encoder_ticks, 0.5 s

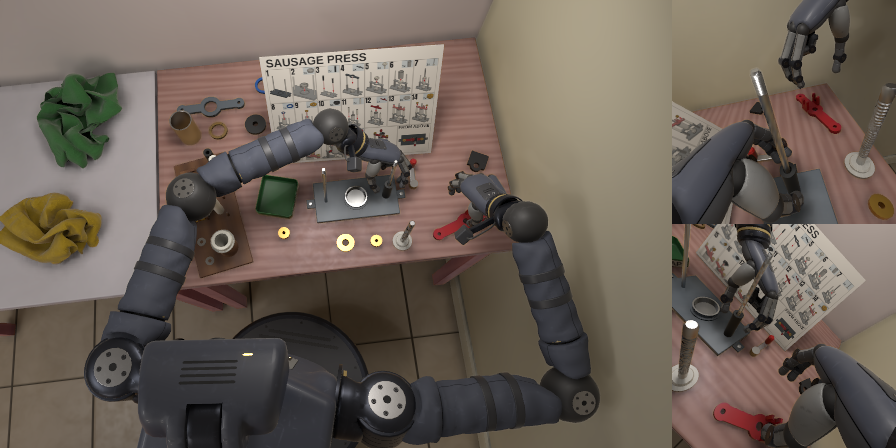R joints 66 79 -50 109 91 -70 0, 500 -360 891, -1 0 -100, 88 48 0, 64, tips 15 7 124, 24 86 125, 7 86 125, -10 40 66, -22 39 60. L joints 87 -2 -87 54 118 -56 -10, 546 -196 836, -39 -22 -90, -43 90 -3, 44, tips 15 -17 125, 24 -76 126, 6 -76 126, -10 -41 64, -22 -39 58. Torso joints 516. Base. Camera 150 -136 1869, 26 4 -96, 15 -99 0
2795,2948,1482,3288,3086,1251,2047,64,15,7,124,24,86,125,7,86,125,-10,40,66,-22,39,60,3035,2023,1057,2662,3388,1412,1936,44,15,-17,125,24,-76,126,6,-76,126,-10,-41,64,-22,-39,58,516,0,0,2048

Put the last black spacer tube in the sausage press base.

2795,2948,1482,3288,3086,1250,2048,64,15,7,124,24,86,125,6,87,125,-10,40,66,-21,39,60,3045,2027,1071,2634,3393,1384,1915,44,15,-17,125,24,-76,126,6,-76,126,-10,-40,66,-22,-39,60,516,0,0,2048
